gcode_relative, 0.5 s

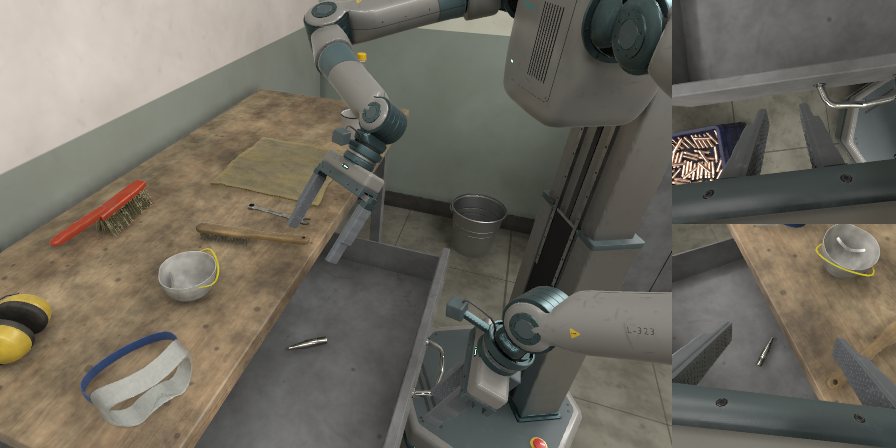R 555 140 1008, 54 31 -78, 50 -86 0, 128. L 370 428 872, 33 -17 -93, -44 -90 0, 39. Camera 580 838 1532, -8 -81 -58, -100 9 1

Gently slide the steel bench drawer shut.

T2 G91 G1 X6.2 Y-3.3 Z-73.4
